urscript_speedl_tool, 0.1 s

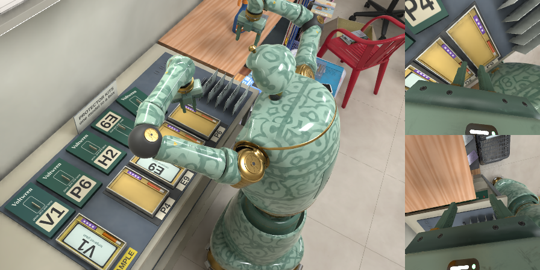R 293 925 1268, 0 100 1, 87 0 -49, 75. L 52 941 863, 20 97 10, 96 -22 18, 26. Base. Camera 1898, 8 78 62, 99 -11 0

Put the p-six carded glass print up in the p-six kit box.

speedl(in_tool([0.000, 0.000, 0.000, 0.00, 0.00, 0.00]), a=5) # right
rq_move(82) # right
speedl(in_tool([0.179, 0.099, -0.009, 0.23, -0.16, 0.68]), a=5) # left
rq_move(194) # left
set_base([0.000, 0.000, 0.00])
